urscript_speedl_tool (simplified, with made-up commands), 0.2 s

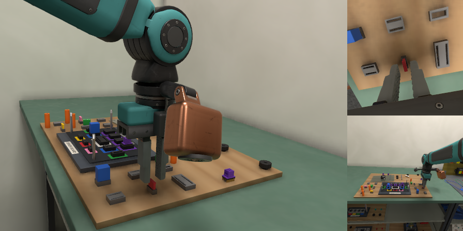R -24 209 449, 0 100 0, 85 0 53, 18. Camera 256, 1 23 97, 100 -5 0

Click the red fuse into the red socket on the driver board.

speedl(in_tool([0.004, -0.002, 0.023, 0.00, 0.00, 0.00]), a=5)
rq_move(212)
